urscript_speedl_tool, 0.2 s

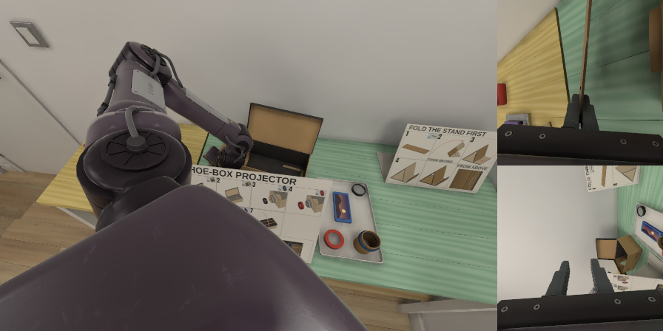R 530 373 46, -24 11 96, -18 97 -15, 32. L -144 675 505, -43 75 50, 71 62 -34, 3. Base. Head 54 54. Camera 1498, 0 81 59, 100 0 0

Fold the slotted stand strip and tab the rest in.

speedl(in_tool([0.032, -0.175, 0.074, 0.31, -0.60, -0.64]), a=5) # right
rq_move(181) # right
speedl(in_tool([0.037, -0.150, -0.055, -0.07, 0.02, 0.00]), a=5) # left
rq_move(255) # left
set_base([0.000, 0.000, 0.00])
set_head([0.00, 0.00])
